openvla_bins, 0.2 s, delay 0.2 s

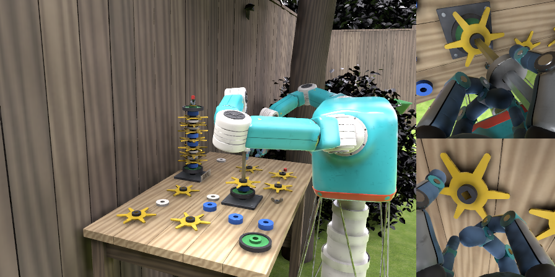R 241 95 1717, -20 94 29, 40 35 -85, 32, tips 0 -63 123, -11 0 104, 0 -18 79, -61 0 123. L 127 45 1302, 16 86 49, -28 -44 85, 13, tips 0 44 124, -11 0 103, 0 17 79, -35 0 123. Base. Camera 543, 1 -97 -22

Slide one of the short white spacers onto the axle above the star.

127 143 132 128 127 128 66 128 128 128 128 128 128 128 128 128 128 128 128 127 160 136 128 128 128 20 128 128 128 128 128 128 128 128 128 128 128 128 128 128 128
